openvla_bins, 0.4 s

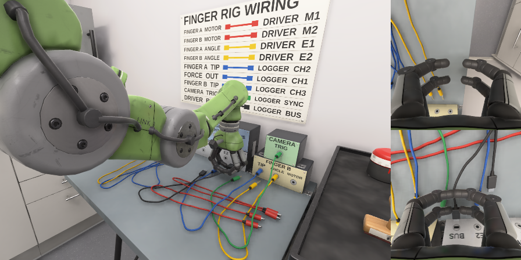R 101 139 653, -2 95 32, -76 -22 61, 0, tips 18 -8 129, 18 3 129, -18 14 130, -18 -14 130. L -302 49 809, -2 95 32, -76 -22 61, 21, tips 18 18 131, 18 -19 130, -18 -18 131, -18 18 131. Base. Camera 370, 1 -95 -32

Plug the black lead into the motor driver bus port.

138 129 139 128 128 128 0 128 128 128 128 128 128 128 128 128 128 128 128 128 128 128 128 128 128 43 128 128 128 128 128 128 128 128 128 128 128 128 128 128 128
